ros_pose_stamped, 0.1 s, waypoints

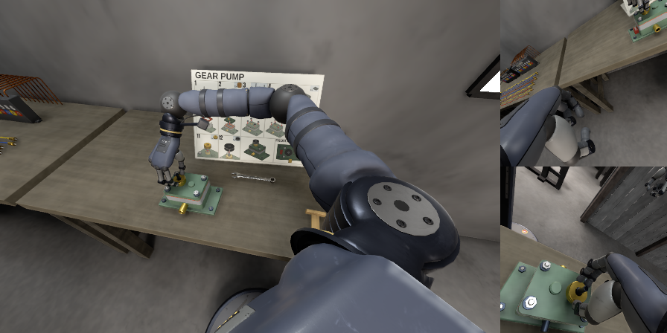R 526 -114 976, -2 -2 -100, -42 91 -1, 28, tips 13 25 124, 24 69 125, 6 68 125, -10 43 56, -22 42 51. L 400 400 1099, 0 0 -100, -87 50 0, 9, tips 18 -30 107, 18 -64 108, 6 -43 74, -10 -40 66, -22 -39 60. Base. Head -42 48. Camera 108 -52 1418, 50 -45 -74, -67 -74 0
right_pose: {position: {x: 0.5259, y: -0.1141, z: 0.9755}, orientation: {x: 0.217, y: -0.976, z: 0.006, w: 0.009}}
right_gripper: {position: 0.0284}
right_thumb: {thumb_x: 0.0135, thumb_y: 0.0247, thumb_z: 0.1238}
right_index: {index_x: 0.0243, index_y: 0.0686, index_z: 0.1249}
right_middle: {middle_x: 0.0056, middle_y: 0.0676, middle_z: 0.1250}
right_ring: {ring_x: -0.0103, ring_y: 0.0429, ring_z: 0.0560}
right_little: {little_x: -0.0219, little_y: 0.0421, little_z: 0.0509}
left_pose: {position: {x: 0.4002, y: 0.4000, z: 1.0993}, orientation: {x: 0.500, y: -0.866, z: -0.002, w: 0.000}}
left_gripper: {position: 0.0086}
left_thumb: {thumb_x: 0.0176, thumb_y: -0.0301, thumb_z: 0.1066}
left_index: {index_x: 0.0179, index_y: -0.0642, index_z: 0.1079}
left_middle: {middle_x: 0.0059, middle_y: -0.0431, middle_z: 0.0744}
left_ring: {ring_x: -0.0101, ring_y: -0.0399, ring_z: 0.0661}
left_little: {little_x: -0.0216, little_y: -0.0392, little_z: 0.0599}
base: {forward: 0.0000, left: 0.0000, turn_left: 0.000}
head: {pan: -0.732, tilt: 0.838}

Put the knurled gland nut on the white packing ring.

right_pose: {position: {x: 0.5253, y: -0.1154, z: 0.9710}, orientation: {x: 0.100, y: -0.995, z: 0.002, w: 0.013}}
right_gripper: {position: 0.0134}
right_thumb: {thumb_x: 0.0175, thumb_y: 0.0317, thumb_z: 0.1228}
right_index: {index_x: 0.0233, index_y: 0.0656, index_z: 0.1249}
right_middle: {middle_x: 0.0056, middle_y: 0.0636, middle_z: 0.1240}
right_ring: {ring_x: -0.0103, ring_y: 0.0419, ring_z: 0.0580}
right_little: {little_x: -0.0209, little_y: 0.0411, little_z: 0.0529}
left_pose: {position: {x: 0.4006, y: 0.3990, z: 1.0987}, orientation: {x: 0.500, y: -0.866, z: -0.002, w: 0.000}}
left_gripper: {position: 0.0097}
left_thumb: {thumb_x: 0.0175, thumb_y: -0.0301, thumb_z: 0.1066}
left_index: {index_x: 0.0174, index_y: -0.0644, index_z: 0.1073}
left_middle: {middle_x: 0.0067, middle_y: -0.0433, middle_z: 0.0746}
left_ring: {ring_x: -0.0102, ring_y: -0.0401, ring_z: 0.0657}
left_little: {little_x: -0.0214, little_y: -0.0392, little_z: 0.0599}
base: {forward: 0.0000, left: 0.0000, turn_left: -0.001}
head: {pan: -0.717, tilt: 0.842}
